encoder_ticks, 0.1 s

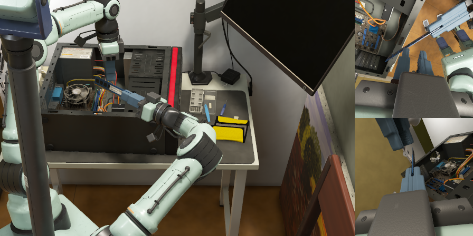R joints -6 62 26 82 67 55 -116, 400 253 284, -20 98 5, 93 21 -31, 2. L joints 15 16 10 76 -16 89 -35, 389 312 339, -12 -12 -99, -49 -86 16, 18. Torso joints 336. Camera -447 -811 1411, 53 52 -67, 71 -71 1
1976,2752,2346,2982,2812,2669,728,2,2218,2232,2158,2916,1863,3059,1654,18,336

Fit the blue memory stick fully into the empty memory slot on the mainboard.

1966,2761,2342,2936,2754,2688,647,0,2241,2202,2192,2976,1828,2991,1381,18,336
